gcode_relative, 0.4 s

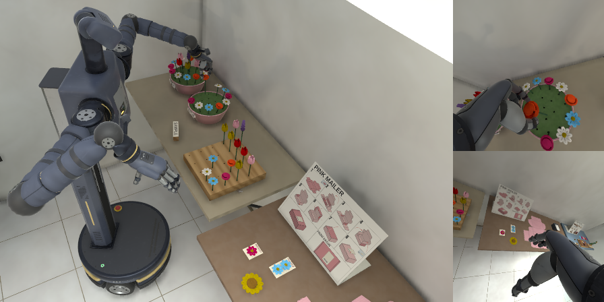R 329 -460 496, 0 0 -100, 100 0 0, 96, tips 15 -12 123, 21 106 124, 4 106 125, -13 107 122, -28 104 102. L 439 522 243, 2 -21 -98, -64 -75 15, 23, tips 15 -20 125, 15 -70 126, 7 -45 63, -10 -43 56, -22 -42 51. Base. Camera 486 -1147 1321, 4 71 -70, 100 0 7

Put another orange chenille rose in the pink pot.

T2 G91 G1 X5.4 Y92.3 Z-12.5 A-2.5 B-0.5 C-3.3 S7.3
